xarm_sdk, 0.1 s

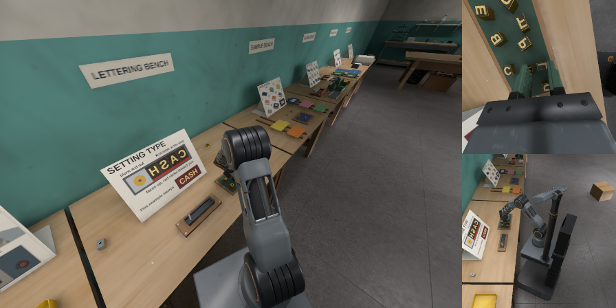R 517 -137 83, 11 -47 -87, -97 -24 0, 29. Base. Camera 16 131 732, 68 -31 -66, -42 -91 0
arm.set_servo_cartesian([517.3, -137.2, 83.0, 179.7, -29.0, -76.2])
arm.set_gripper_position(262)
base.move(0.0, 0.0, 0.0)

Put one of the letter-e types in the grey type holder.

arm.set_servo_cartesian([517.4, -137.5, 80.8, 179.7, -29.0, -76.0])
